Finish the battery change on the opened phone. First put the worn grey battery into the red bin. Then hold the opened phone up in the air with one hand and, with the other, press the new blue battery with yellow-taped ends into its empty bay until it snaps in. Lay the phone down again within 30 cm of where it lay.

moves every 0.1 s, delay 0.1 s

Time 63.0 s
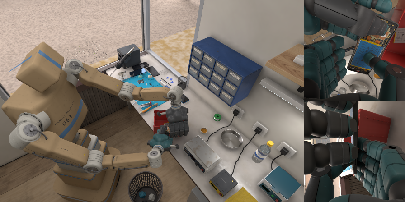C548 R520767423526536590506592461000t500485680i543510683m514510683r486510683l457510683e418746362 L539755417512595473488529595042t500535680i543467683m514467683r486467683l457467683e457717466

L498504498
L498505498t500500501
L499506498
L499507498
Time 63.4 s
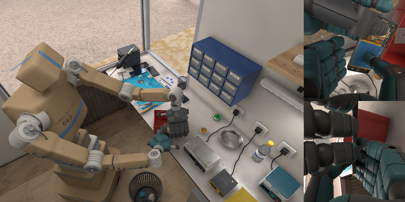C548 R520767423526537589505592461000t500485680i543511683m514511683r486511683l457510683e418746362 L539756417511596473487528595042t500535680i543467683m514467683r486467683l457467683e457717465

L498507498
L498508498
L498509498
L499509498
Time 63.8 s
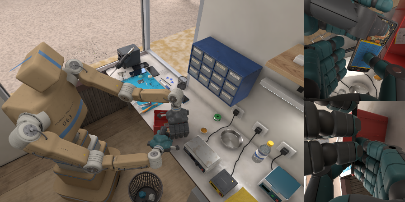C548 R520768422526538589503592460001t500485680i543511683m514511683r486511683l457511683e419746362 L539758417511596474487528595042t500535680i543467683m514467683r486467683l457467683e457717465

L499510497
Rt500522488i500490496m500490496r500490496 L499510497
L498511497
L498512497
